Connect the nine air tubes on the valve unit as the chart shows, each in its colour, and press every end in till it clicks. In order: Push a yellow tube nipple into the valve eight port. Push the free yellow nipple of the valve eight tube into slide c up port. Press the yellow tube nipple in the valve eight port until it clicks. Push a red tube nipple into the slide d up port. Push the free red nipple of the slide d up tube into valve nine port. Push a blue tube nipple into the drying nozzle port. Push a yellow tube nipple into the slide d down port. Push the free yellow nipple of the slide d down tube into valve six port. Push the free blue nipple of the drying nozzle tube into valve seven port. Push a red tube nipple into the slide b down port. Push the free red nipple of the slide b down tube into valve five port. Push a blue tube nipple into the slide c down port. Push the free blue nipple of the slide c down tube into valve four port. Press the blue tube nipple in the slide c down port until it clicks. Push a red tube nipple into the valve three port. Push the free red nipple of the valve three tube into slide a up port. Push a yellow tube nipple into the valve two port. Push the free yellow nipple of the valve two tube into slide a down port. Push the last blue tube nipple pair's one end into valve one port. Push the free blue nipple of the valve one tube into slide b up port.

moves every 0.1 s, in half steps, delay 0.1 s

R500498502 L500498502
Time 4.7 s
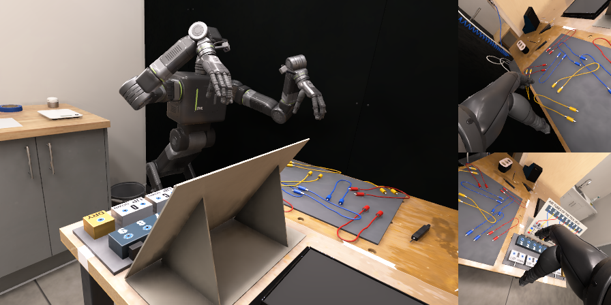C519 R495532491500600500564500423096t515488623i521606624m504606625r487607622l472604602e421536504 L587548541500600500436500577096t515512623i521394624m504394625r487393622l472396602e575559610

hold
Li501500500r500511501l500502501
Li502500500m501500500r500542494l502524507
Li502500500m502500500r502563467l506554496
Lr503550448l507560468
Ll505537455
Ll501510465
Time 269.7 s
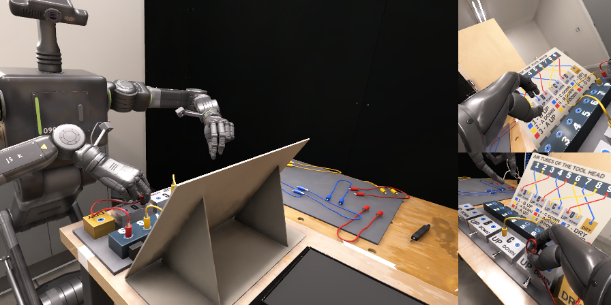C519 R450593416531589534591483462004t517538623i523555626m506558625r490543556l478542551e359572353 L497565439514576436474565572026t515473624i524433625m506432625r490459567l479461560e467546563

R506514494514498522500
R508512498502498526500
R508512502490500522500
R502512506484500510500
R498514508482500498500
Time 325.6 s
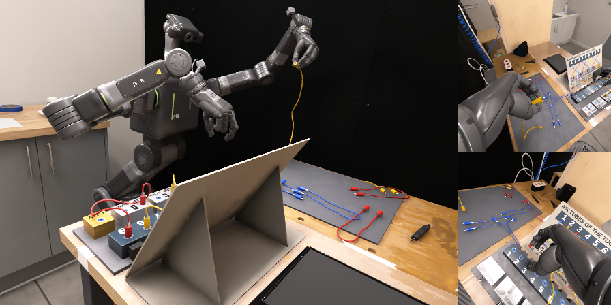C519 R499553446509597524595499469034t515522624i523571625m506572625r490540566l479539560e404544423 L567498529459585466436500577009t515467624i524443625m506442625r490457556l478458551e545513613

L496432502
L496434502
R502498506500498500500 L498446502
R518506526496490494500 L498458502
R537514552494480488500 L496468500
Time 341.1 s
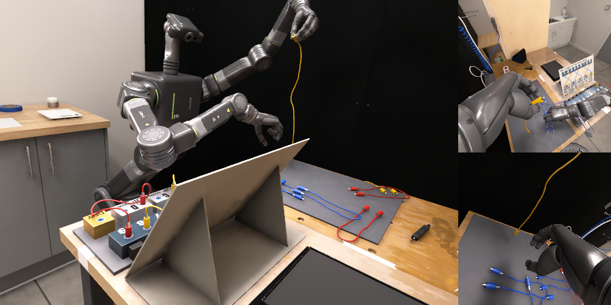C519 R547570505538591518582458538034t515522624i523571625m506572625r490540566l479539560e456563436 L560476521459585466436500577009t515466624i523443625m506442625r490457556l478458551e537495598

hold
hold
hold
hold
hold
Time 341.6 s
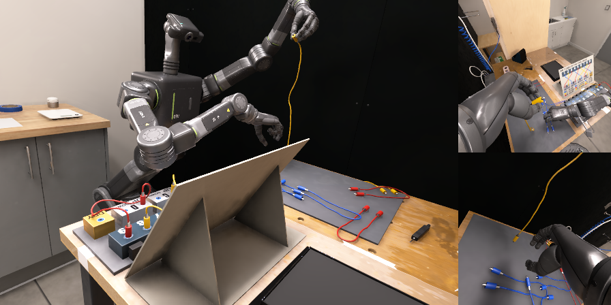C519 R547570505538591518582458538034t515522624i523571625m506572625r490540566l479539560e456563436 L560476521459585466436500577009t515466624i523443625m506442625r490457556l478458551e537495598

hold
hold
hold
hold
hold
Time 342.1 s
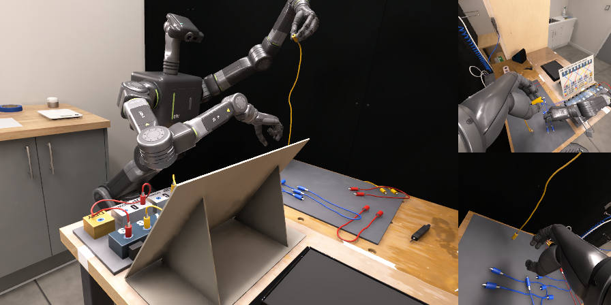C519 R547570505538591518582458538034t515522624i523571625m506572625r490540566l479539560e456563436 L560476521459585466436500577009t515466624i523443625m506442625r490457556l478458551e537495598

hold
hold
hold
hold
hold
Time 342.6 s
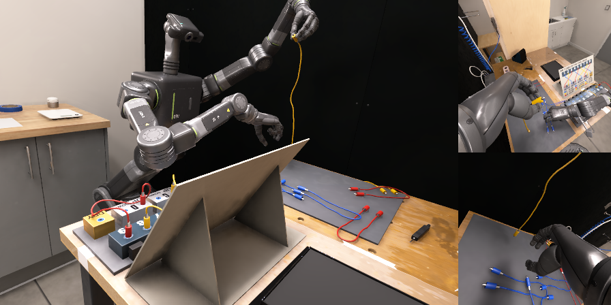C519 R547570505538591518582458538034t515522624i523571625m506572625r490540566l479539560e456563436 L560476521459585466436500577009t515466624i523443625m506442625r490457556l478458551e537495598

hold
hold
hold
hold
hold
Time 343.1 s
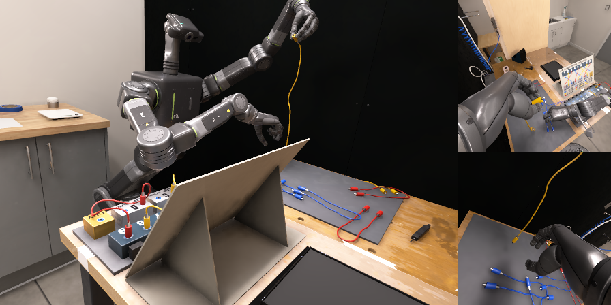C519 R547570505538591518582458538034t515522624i523571625m506572625r490540566l479539560e456563436 L560476521459585466436500577009t515466624i523443625m506442625r490457556l478458551e537495598

hold
hold
hold
hold
hold
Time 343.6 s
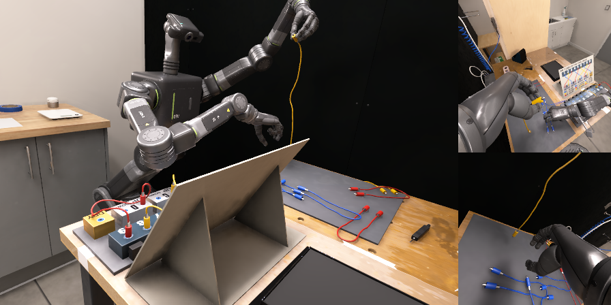C519 R547570505538591518582458538034t515522624i523571625m506572625r490540566l479539560e456563436 L560476521459585466436500577009t515466624i523443625m506442625r490457556l478458551e537495598

hold
hold
hold
hold
hold
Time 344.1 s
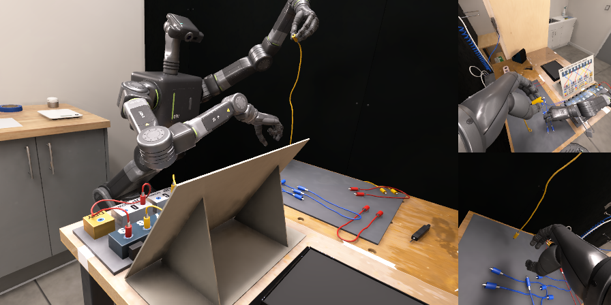C519 R547570505538591518582458538034t515522624i523571625m506572625r490540566l479539560e456563436 L560476521459585466436500577009t515466624i523443625m506442625r490457556l478458551e537495598

hold
hold
hold
hold
hold
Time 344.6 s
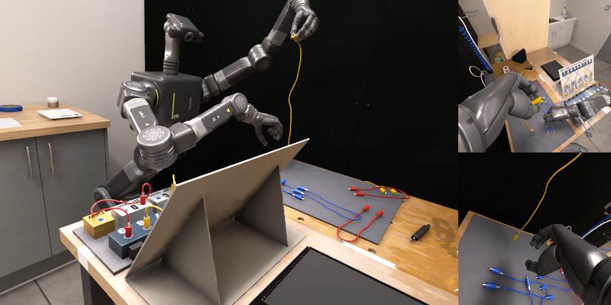C519 R547570505538591518582458538034t515522624i523571625m506572625r490540566l479539560e456563436 L560476521459585466436500577009t515466624i523443625m506442625r490457556l478458551e537495598

hold
hold
Lt502488496m500504499
hold
hold
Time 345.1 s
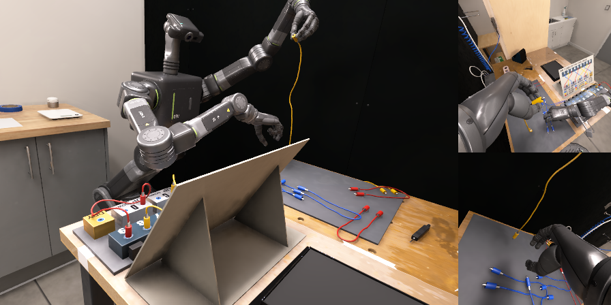C519 R547570505538591518582458538034t515522624i523571625m506572625r490540566l479539560e456563436 L560476521459585466436500577009t515466624i523443625m506441625r490457556l478458551e537495598

hold
hold
hold
hold
hold
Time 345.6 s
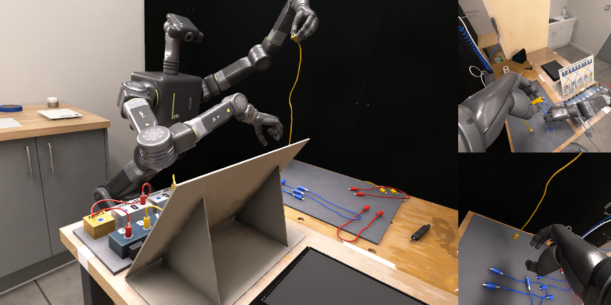C519 R547570505538591518582458538034t515522624i523571625m506572625r490540566l479539560e456563436 L560476521459585466436500577009t515466624i523443625m506441626r490457556l478458551e537495598

hold
hold
hold
hold
hold
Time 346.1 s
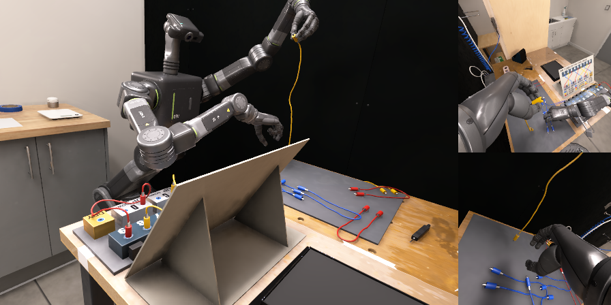C519 R547570505538591518582458538034t515522624i523571625m506572625r490540566l479539560e456563436 L560476521459585466436500577009t515466624i523443625m506441626r490457556l478458551e537495598

hold
hold
hold
hold
hold
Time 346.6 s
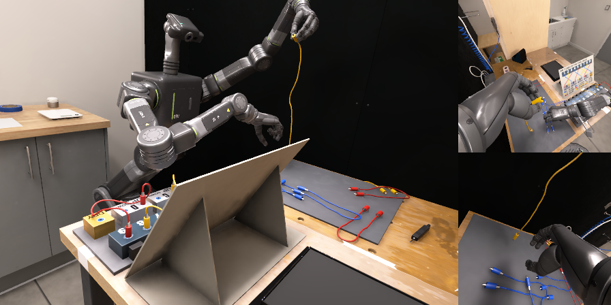C519 R547570505538591518582458538034t515522624i523571625m506572625r490540566l479539560e456563436 L560476521459585466436500577009t515466624i523443625m506441626r490457556l478458551e537495598

hold
hold
hold
Lt502489496m500505497
hold
hold
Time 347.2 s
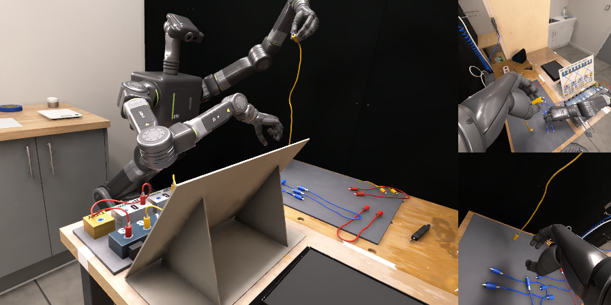C519 R547570505538591518582458538034t515522624i523571625m506572625r490540566l479539560e456563436 L560476521459585466436500577009t515466624i523443625m506441626r490457556l478458551e537495598

hold
hold
hold
hold
hold
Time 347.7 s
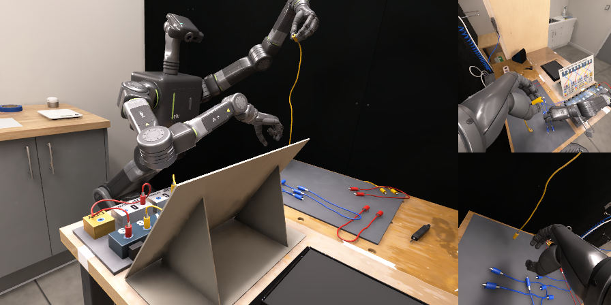C519 R547570505538591518582458538034t515522624i523571625m506572625r490540566l479539560e456563436 L560476521459585466436500577009t515466624i523443625m506442625r490457556l478458551e537495598

hold
hold
hold
hold
hold
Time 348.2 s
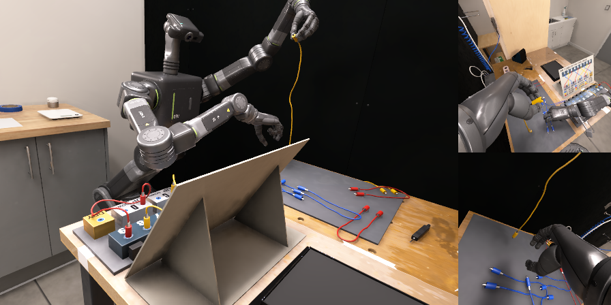C519 R547570505538591518582458538034t515522624i523571625m506572625r490540566l479539560e456563436 L560476521459585466436500577009t515466624i523443625m506442625r490457556l478458551e537495598

hold
hold
hold
hold
hold
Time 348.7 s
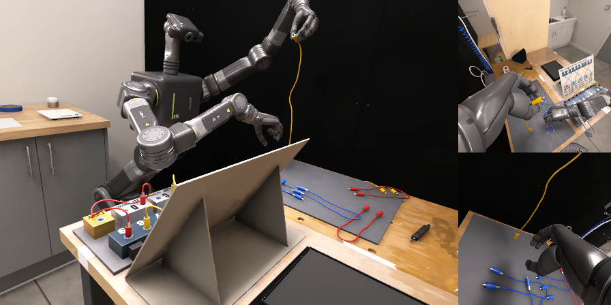C519 R547570505538591518582458538034t515522624i523571625m506572625r490540566l479539560e456563436 L560476521459585466436500577009t515466624i523443625m506442625r490457556l478458551e537495598

hold
hold
hold
hold
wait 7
R508500504502508506500t500499500i500501500m500501500 L498498500500494500500
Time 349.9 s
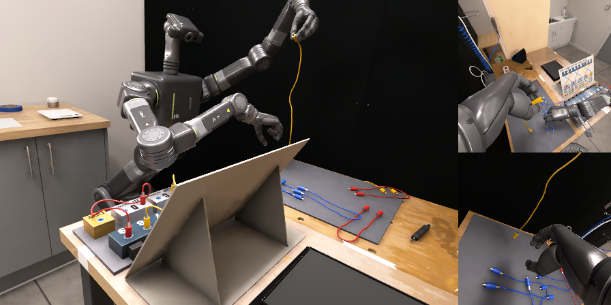C519 R547570505538591518582458538034t515522624i523571625m506572625r490540566l479539560e456563436 L560476521459585466436500577009t515466624i523443625m506442625r490457556l478458551e537495598

R518502508506514512500 L500498498500488500500
R526502512510520518500 L502498498500482500500
R528504514512524522500 L504498496500478500500
R530504514512526524500 L506498494500472500500
R530504512512526524500 L506496494500466498500
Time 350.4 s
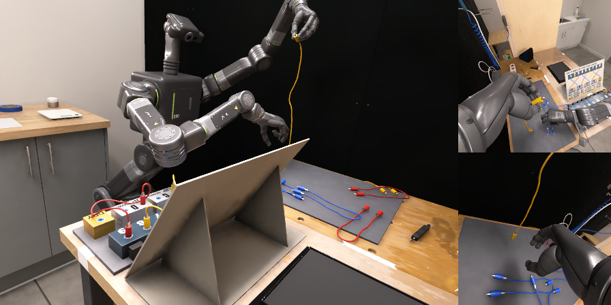C519 R552571508527594520592468522036t515522624i523572625m506572625r490540566l479539560e462563440 L561476519464585461426500567009t515466624i523443625m506442625r490457556l478458551e537495599

R530504512512526524500 L508496494500464498500
R530506512512524522500 L508496494500464500500
R530506512510524522500 L506498494500468500500
R530506512510526524500 L504498494500474500500
R530506514512526524500 L504498496500480498500
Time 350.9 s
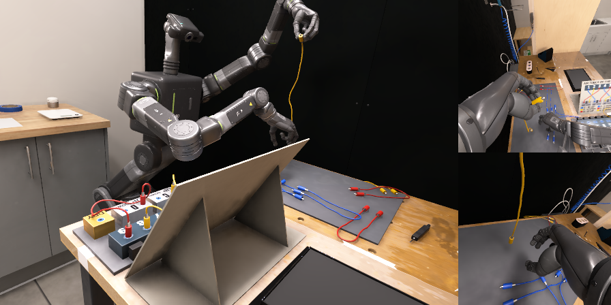C519 R560573511512596526599488498036t515522624i523572625m506572625r490540566l479539560e473560449 L564475517478585452409500542009t515466624i523443625m506442625r490457556l478458551e536494601

R530506514512524522500 L502498498500486500500
R530508514512524522500 L498498500500492500500t502490497i499508497m500504499
R530512518510524522500 L496498500
R526516524508520518500
R520520530506516512500
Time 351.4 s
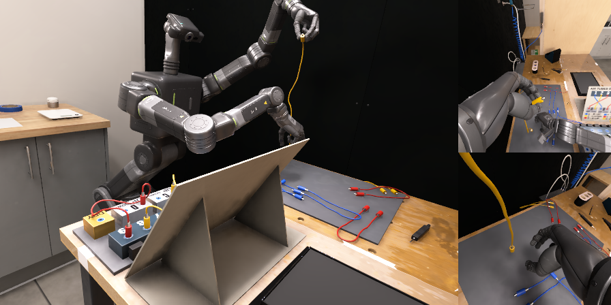C519 R568576515499594535597510477036t515522624i523572625m506572625r490540566l479539560e483557459 L565476517482585450406500534009t515466624i524443625m507441626r490457556l478458551e536493602

R512524532504510506500
R506522528
R500514518
hold
hold
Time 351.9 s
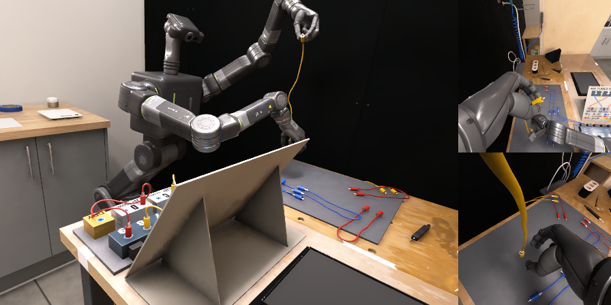C519 R571581522497593537595514471036t515522624i523572625m506572625r490540566l479539560e487559467 L565476517482585450406500534009t515466624i524443625m507442626r490457556l478458551e536493602

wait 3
L494498498
hold
hold
Li499507498m499505498
hold
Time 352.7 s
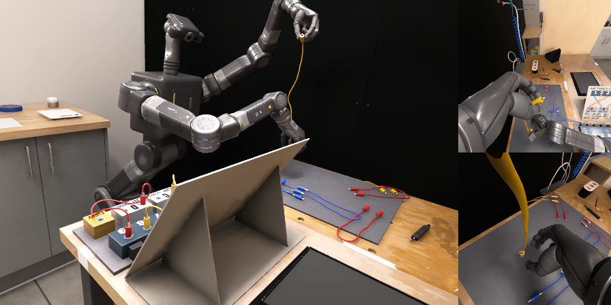C519 R571581522497593537595514471036t515522624i523572625m506572625r490540566l479539560e487559467 L565476517482585450406500534009t515466624i524443625m507442626r490457556l478458551e536493601

hold
R500500502506498508500t500503500i500499500m500499500
R502506508512496516500t501507499i500497499m500497499r500500498l500500499
R504510512518496522500t500502500i500499500m500499500r500500499l500499500
R506512512520496524500t500498500r500501500l500500501e514492526
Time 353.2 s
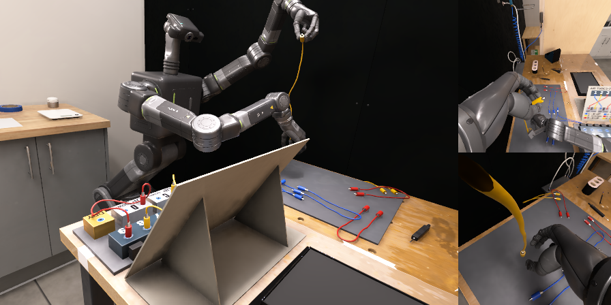C519 R571582522492591541594520473032t515524624i523571625m506571625r490540566l479539559e488558468 L565476517482585450406500534009t515467624i524443625m506442626r490457556l478458551e536493601

R506514512520496524500r500500501l500500501e516484526
R506512512520496524500e516478528
R504510512518496520500e514476526
R502508510516496516500e514476522
R502506506512498514500e512480522 L496498498
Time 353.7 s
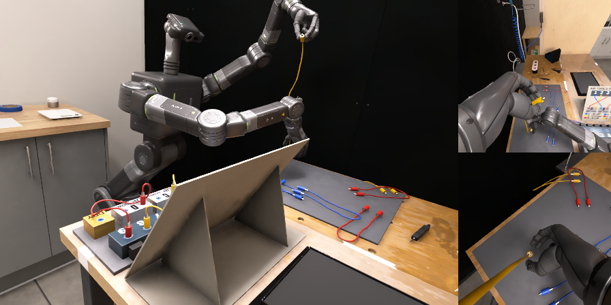C519 R572586526472579555588544482034t515522624i523571625m506571625r490540566l478539560e492555475 L565476517482585450406500534009t515467624i524443625m506442626r490457556l478458551e535493601

R502504504508498512500
hold
R498498500502500500500
R496498498
Rt500504500i500495500m500495500
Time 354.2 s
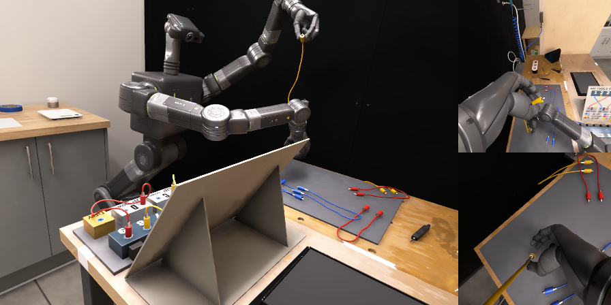C519 R573586528465572560585551487034t515522624i523571625m506571625r490540566l478539560e494552479 L565476517482585450406500534009t515467624i524443625m506442626r490457556l478458551e535493601

hold
Rt500504500i500495500m500495500
Rt500503500i500495500m500495500
Rt500503500i500495500m500495500
Rt500503500i500495500m500495500
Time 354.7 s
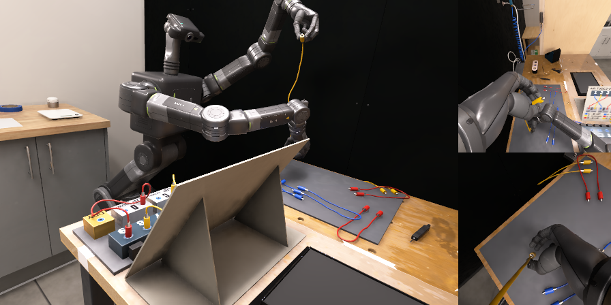C519 R573587528466572560585551487023t515527624i523565625m506565625r490540566l478539560e493552478 L565476517482585450406500534009t515467624i524443625m506442626r490457556l478458551e535493601

Rt500504500i500495500m500495500
Rt500504500i500495500m500495500
Rt500504500i500496500m500496500
Rt500502499i500499499m500499499
Rt500507498i499498499m500497498r500500498l501500498
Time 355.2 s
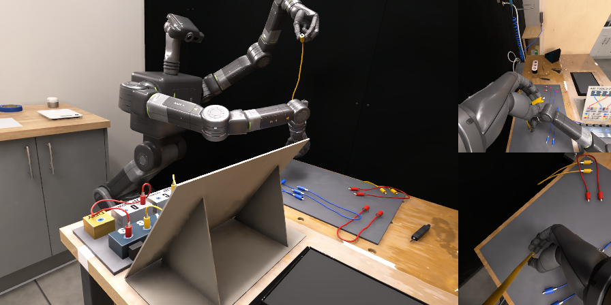C519 R573587528466572560585551487012t515531624i524557626m506558626r490540566l478539560e493552478 L565476517482585450406500534009t515467624i524443625m506442626r490457556l478458551e535493601

Rt501512496i499496498m500495497r500500497l501500497
Rr500500497
Rt500509497i500495498m499493497r500500497l501500497
Rr500500497 Lt502489497i498508497m500505498
Rt499503500i500499500m500495498r500500497l501500498 Lt500494499i499501500m500503499
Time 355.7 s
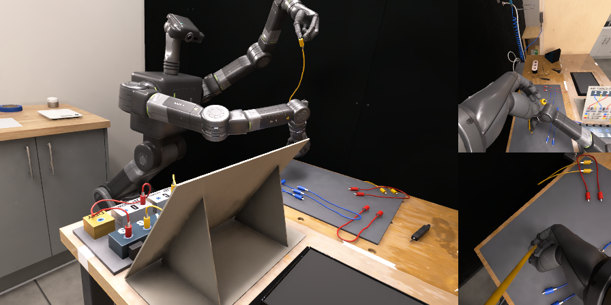C519 R573587528466572560585551487004t516537623i523554624m506557625r490540563l479539557e493552478 L565476517482585450406500534000t516460622i523448624m506445624r490457556l478458551e535493601

Rm500495498r500500497l500500498 Li500501500
Rt500504499l500500498 Lt499505503i501496502m501497502r500503510l501503509
Rt500506498i500498500m500495498r500501497l500500498 Lt499504501i501499500m501498501
Rt500507498l500501498 L498510506504500498500t500504501i500499500m500498501r500501505l500501504
L504536520508502496500t500506500i500495500m500495500r500500502l500500502e512516528
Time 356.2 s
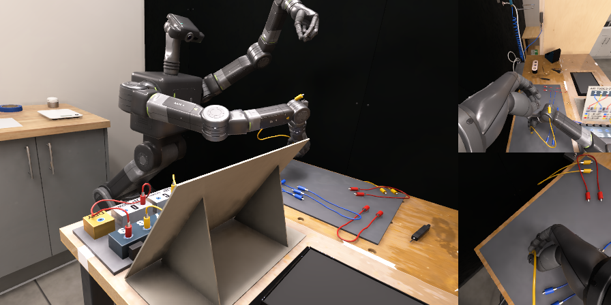C519 R573587528466572560585551487004t516536623i523553624m506556625r490540559l479539553e493552478 L565476517482585450406500534000t515461624i523445625m506446625r490460564l479461558e535493601

Rt500507498i499497499m499495498r499501499l500501499 L510562536512504494500t500511501i500488501m500489501e521532548
Rt500508498m499494498l500501499 L515580548516506494500t500512501i500487501m500487501r500500502e523544560
Rr500501499 L515588552518506494500
Rr500502499l500501499 L515590550518504492500t500504500m500496500
L511592546520504492500
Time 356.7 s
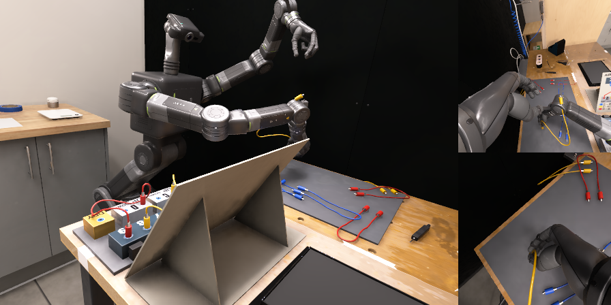C519 R573587528466572560585551487002t515537624i523553624m506556625r490541557l478541551e493552479 L569492527485590460407501537026t515473624i523433626m506433626r490460566l479461560e540501613

L508596542520506492500
Rt500507498 L504600536520506492500e507544548
Rt500506498m500495498 L502602530522506492500e504542542
L496602522522506492500e504538532
L492604512522506492500e504536526
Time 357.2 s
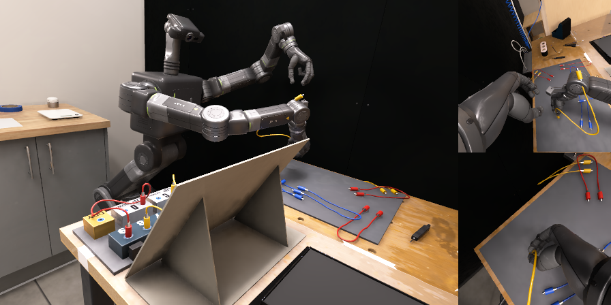C519 R573587528466572560585551487002t515537624i523552624m506556625r490543556l478542551e493552478 L572518538491597477409501542028t515474624i523432626m506432626r490460566l479461560e543513626

Rt500505498 L490600506520506492500
Ri500498500 L490588504518506492500
L492572504514504494500
L492556504512504494500
L494538502508502496500
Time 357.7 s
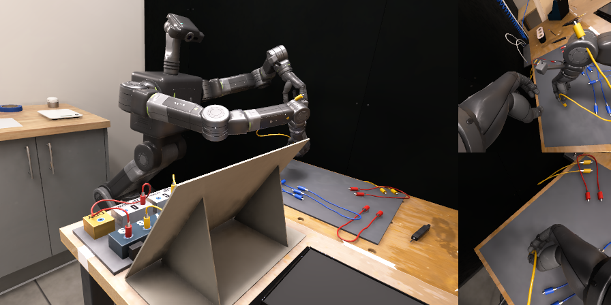C519 R573587528466572560585551487003t515536623i523552625m506555625r490543556l478542551e493552478 L571542541497600493411500546028t515474624i523432626m506432626r490460566l479461560e544521630

hold
hold
hold
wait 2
Rt500506499i499499500m500497499
Rt500499501i500509502m499493495 L496498500
